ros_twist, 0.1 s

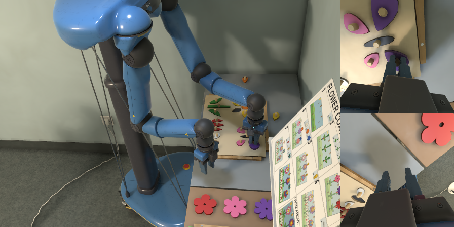R 309 -300 72, 0 0 -100, -54 -84 0, 35. L 489 -98 37, 0 0 -100, 94 -35 0, 10. Base. Camera 496 -1203 1185, -24 72 -65, 97 21 -13

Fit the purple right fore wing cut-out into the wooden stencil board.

right_twist: {linear: {x: 0.000, y: 0.000, z: 0.000}, angular: {x: 0.00, y: 0.00, z: 0.00}}
right_gripper: {position: 0.034}
left_twist: {linear: {x: 0.001, y: -0.001, z: -0.023}, angular: {x: 0.00, y: 0.00, z: 0.00}}
left_gripper: {position: 0.000}
cmd_vel: {linear: {x: 0.000, y: 0.000}, angular: {z: 0.00}}
